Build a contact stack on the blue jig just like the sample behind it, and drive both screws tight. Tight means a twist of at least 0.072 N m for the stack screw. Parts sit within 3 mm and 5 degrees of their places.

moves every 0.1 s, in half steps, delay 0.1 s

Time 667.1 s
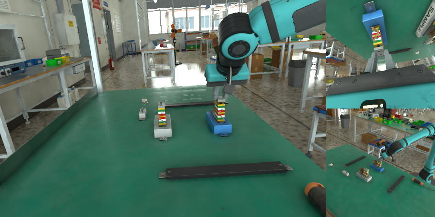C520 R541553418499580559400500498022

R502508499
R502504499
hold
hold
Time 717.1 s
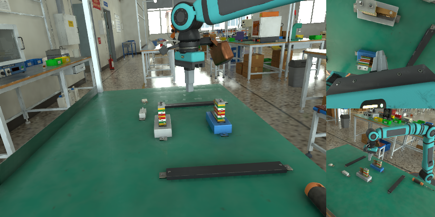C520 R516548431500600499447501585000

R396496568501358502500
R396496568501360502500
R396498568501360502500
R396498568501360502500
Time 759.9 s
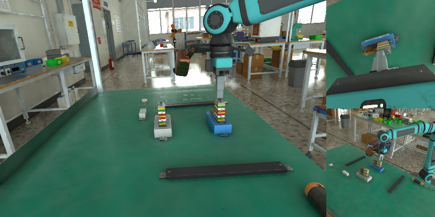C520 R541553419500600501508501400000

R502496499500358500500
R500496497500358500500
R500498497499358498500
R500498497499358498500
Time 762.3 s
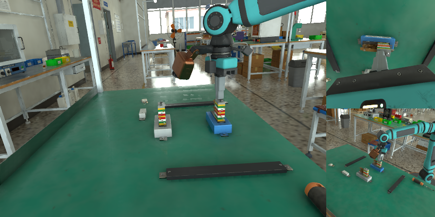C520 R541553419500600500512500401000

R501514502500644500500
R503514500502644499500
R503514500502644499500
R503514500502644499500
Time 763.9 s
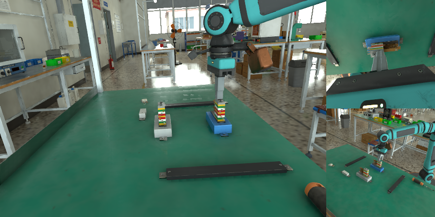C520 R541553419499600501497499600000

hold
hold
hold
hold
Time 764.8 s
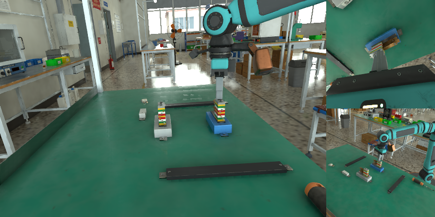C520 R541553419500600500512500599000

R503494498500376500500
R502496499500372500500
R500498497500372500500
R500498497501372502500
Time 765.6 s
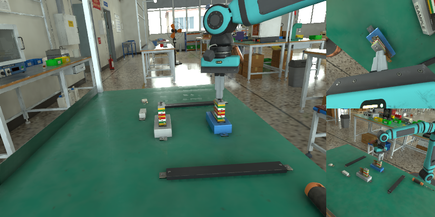C520 R541553419500600500404500529000

R502500499501378502500
R502506499501414502500
R503512498
R500516497
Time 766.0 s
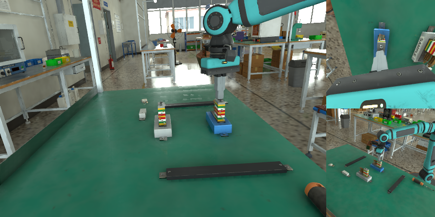C520 R541553419500600500406500466000

R500524497500498500500
R500530497
R500536497499508498500
R500536497499546498500
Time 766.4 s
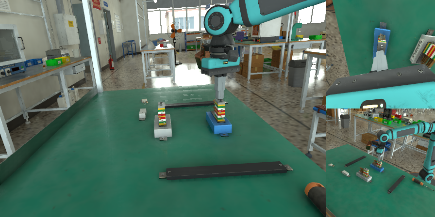C520 R541553419499600500407499463000

R502536499499590498500
R502536499499626498500
R502536499499640498500
R502536499499644498500
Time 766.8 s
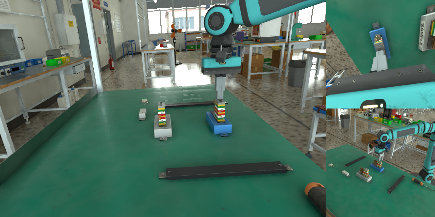C520 R541553419499600501401499512000

R502536499499644498500
R500536500497644500500
R500536500497644500500
R500536500497634500500
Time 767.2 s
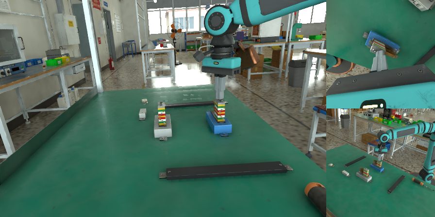C520 R541553419499600501441499581000

R500536500499620498500
R501536502499600498500
R501536502499582498500
R500536500499564498500
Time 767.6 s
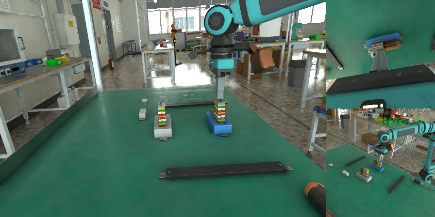C520 R541553419499600501509499600000

R500536500499548498500
R500536500499532498500
hold
hold
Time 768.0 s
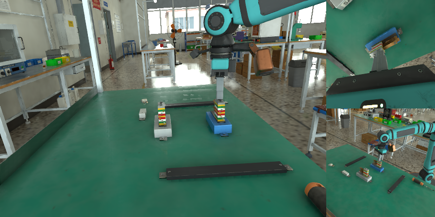C520 R541553419500600501530500596000

hold
R500534500
R500526500500500500500
R500514500500496500500
R500502500500494500500
R500492500499488498500
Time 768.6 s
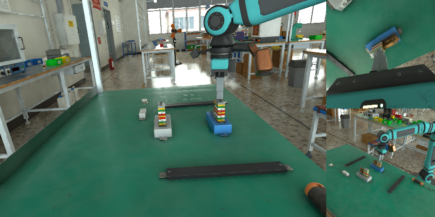C520 R541553419500600501529500596000

R501490494500454500500
R501490489500412500500
R505492484500378503500
R504494482500364500500
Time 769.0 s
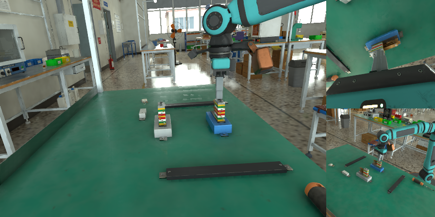C520 R541553419500600500507500600000

R502496483500360500500
R501496482500358500500
R501498482501358502500
R502498483501358502500
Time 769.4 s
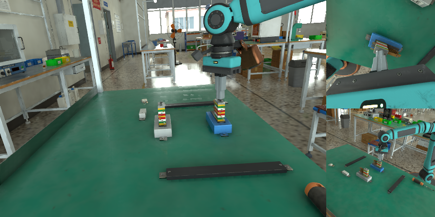C520 R541552416500600500433501574000

R501498489501360502500
R502496493500360500500
R500496497500360500500
R502496499500360500500
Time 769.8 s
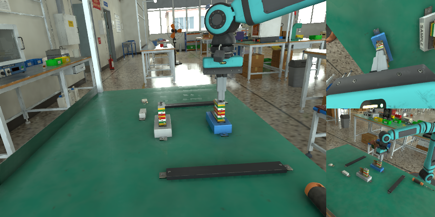C520 R541553414500600500400500490000

R502498499501360502500
R503498498501360502500
R503498498500358500500
R503500498500366500500
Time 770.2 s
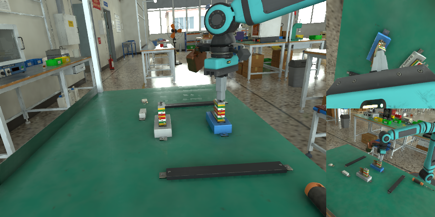C520 R541553414500600500432500427000

R502508499500404500500
R502516499
R502518499
R502522499
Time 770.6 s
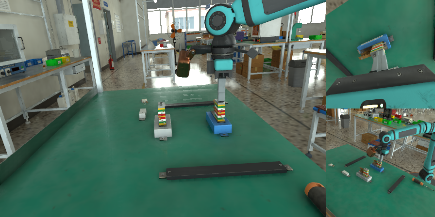C520 R541553414500600501487501401000

R502530499
R502536499499508498500
R502536499499546498500
R502536499497588500500
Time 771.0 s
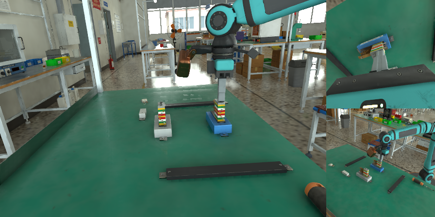C520 R541553414499600501488501401000

R502536499497622500500
R502536499499636498500
R502536499499640498500
R500536500499640498500
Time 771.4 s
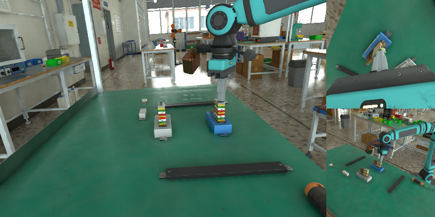C520 R541553414499600500435499424000

R500536500499640498500
R500536500499640498500
R502536499499640498500
R503536500499640498500
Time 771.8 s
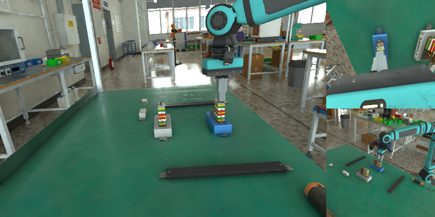C520 R541553414499600501400499494000

R503536500497640500500
R503536500496640498500
R503536500496640498500
R503536500498638497500
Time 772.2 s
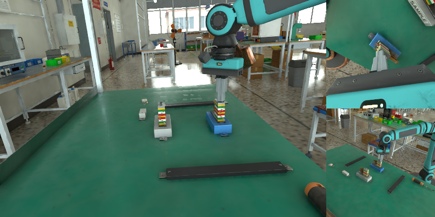C520 R541553414498600501433498574000

R503536500499626498500
R502536499499608498500
R502536499497588500500
R500536497497570500500
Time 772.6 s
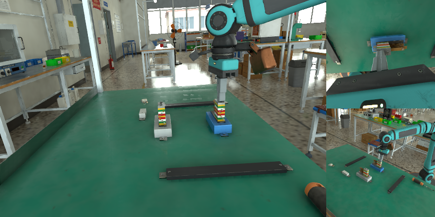C520 R541553414499600501490499599000

R500536497499554498500
R499536498499540498500
hold
R499536498497514500500
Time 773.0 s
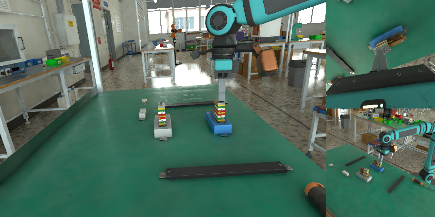C520 R541553414500600501524499597000

hold
hold
hold
R499524498
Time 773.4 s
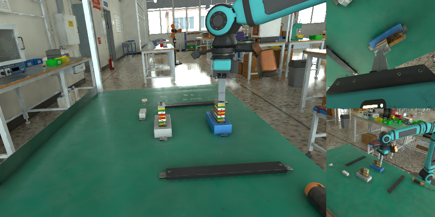C520 R541553414500600500529500596000

R499514498500504500500
R499502498
R499492498500498500500
R500490503500464500500
R500490507500426500500
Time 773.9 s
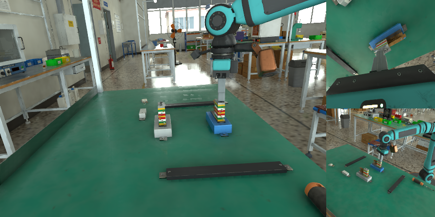C520 R541553414500600500529500596000

R503492510500398500500
R503494513500386500500
R503498513500382500500
R503498513501382502500
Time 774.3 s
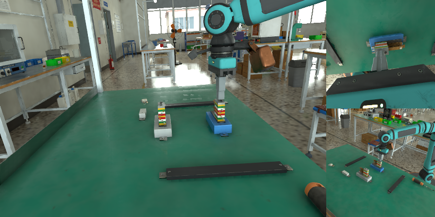C520 R541553416500600500480500598000

R501498512501382502500
R501500512501388502500
R500506507500420500500
R501514504500458500500
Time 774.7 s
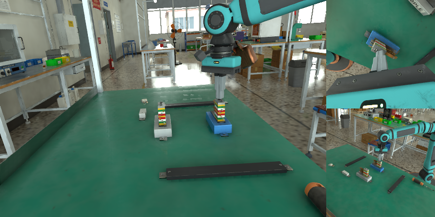C520 R541553419500600500418500557000

R502518499
R502522499
R502530499
R502536499500508500500
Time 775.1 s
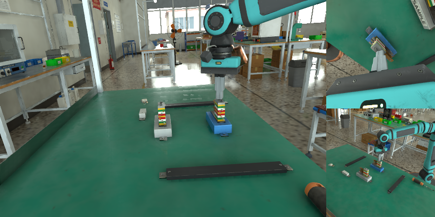C520 R541553419499600500412499547000

R502536499499546498500
R502536499499590498500
R502536499499626498500
R502536499499638498500
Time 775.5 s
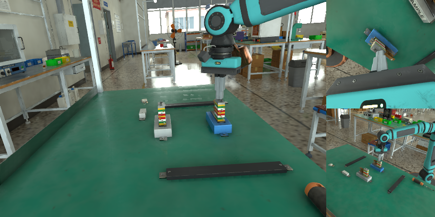C520 R541553419499600500423499564000

R502536499499630498500
R502536499496616498500
R500536500497596500500
R500536500497580500500
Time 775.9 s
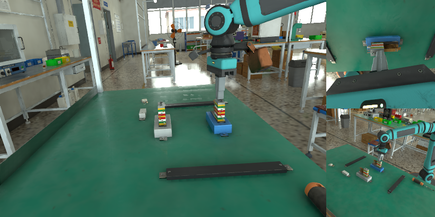C520 R541553419499600501494499600000

R500536500499560498500
R500536500499546498500
R500536500499528498500
hold
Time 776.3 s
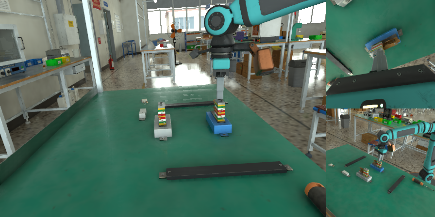C520 R541553419499600501525500597000

hold
R500536500499504498500
hold
hold
R500526500499498498500
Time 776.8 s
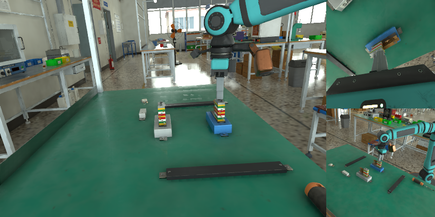C520 R541553419500600501531500595000

R500514500499494498500
R500502500
R499494498500490500500
R500492493501460502500
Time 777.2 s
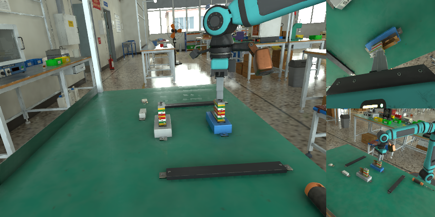C520 R541553419501600500528500596000

R502490486500422503500
R504492479501392502500
R503494478500380500500
R502498476500376500500
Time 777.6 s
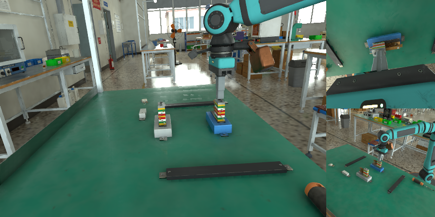C520 R541553417500600500484500599000

R501500479500382500500
R502508483501416502500
R501514492501456502500
R502518496
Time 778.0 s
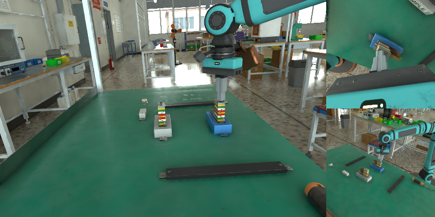C520 R541553414500600500430500571000

R502524499
R502530499
R502536499499506498500
R502536499499538498500
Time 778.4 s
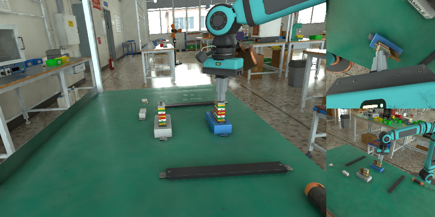C520 R541553414499600501428499569000

R502536499499576498500
R502536499499604498500
R502536499498614497500
R502536499496606498500
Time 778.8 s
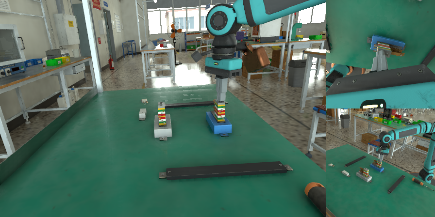C520 R541553414499600501461498592000

R500536497497592500500
R499536498497574500500
R499536498499560498500
R499536498499546498500
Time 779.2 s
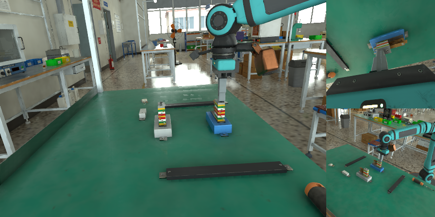C520 R542553414499600500514500599000

R499536498499534498500
hold
hold
R499536498498506501500
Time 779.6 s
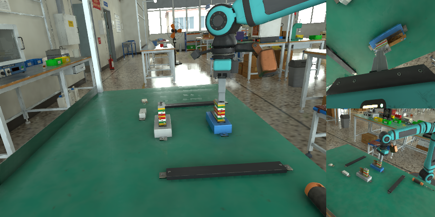C520 R542553414500600501528499596000

hold
hold
R499536498499502498500
R499530498
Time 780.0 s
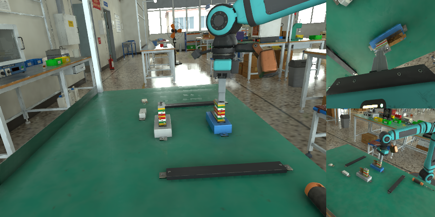C520 R542553414499600501528500596000

R499520498499504498500
R499508498
R499496498
R498492504500482500500
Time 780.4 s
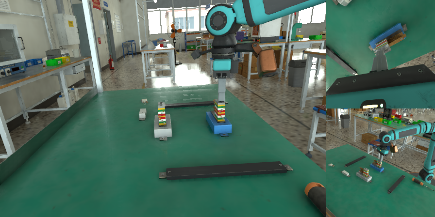C520 R542553414500600500529500596000

R499492508498442501500
R501490514500402500500
R503492518500380500500
R502496519500374500500
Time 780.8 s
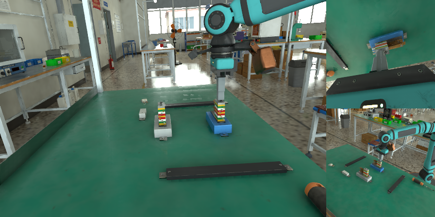C520 R541553416500600500494500600000

R502500519500374500500
R501504514501396502500
R500510507501434502500
R501516502
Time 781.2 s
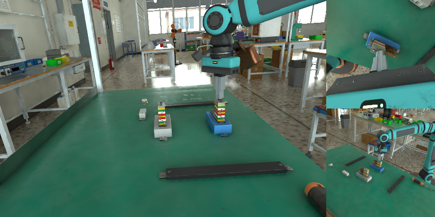C520 R541553419500600500432500574000

R502520499
R502526499
R502534499
R502536499499522498500
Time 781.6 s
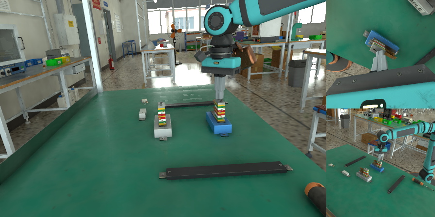C520 R541553419499600500427499569000

R502536499499560498500
R502536499499594498500
R502536499499614498500
R502538499499612498500
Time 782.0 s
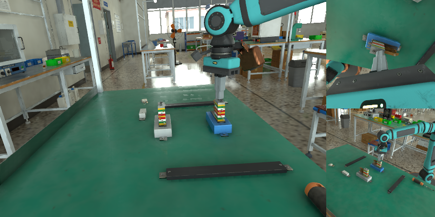C520 R541553419499600501454499589000

R502538499499602498500
R500538497499584498500
R499538498497570500500
R499538498497554500500
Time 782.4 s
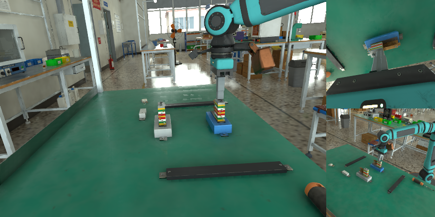C520 R542553419500600501508499600000

R499536498497542500500
R499536498499528498500
hold
hold
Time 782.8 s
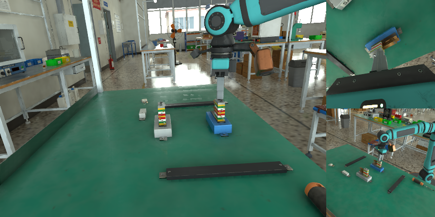C520 R542553419500600500529500596000

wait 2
R497522500
R497506500
R497492500
R499482498
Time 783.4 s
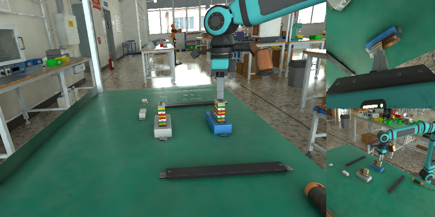C520 R542553419501600500531500595000

R499480498
R505480496
hold
hold
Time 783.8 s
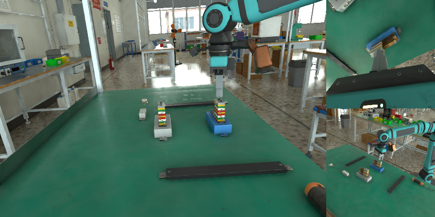C520 R541551419500600500531500595000

hold
R502484499500474500540
R502470499500446500500
R503454498500412500500
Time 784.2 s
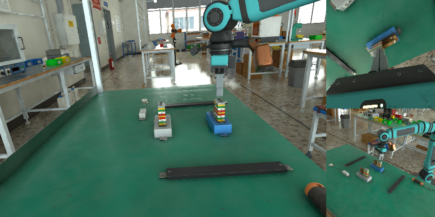C520 R541550419500600500525500597012

R507446492501390502500
R510442490502374503500
R517444487505368504500
R521448484513364507500
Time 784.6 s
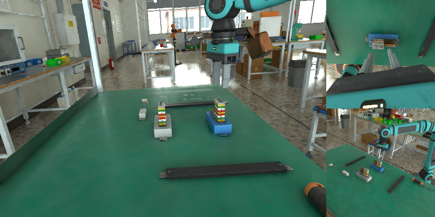C520 R542542418499600500462500593040

R525454483523362513500
R527458479532364518500
R530464477540368520500
R532470476546370517500
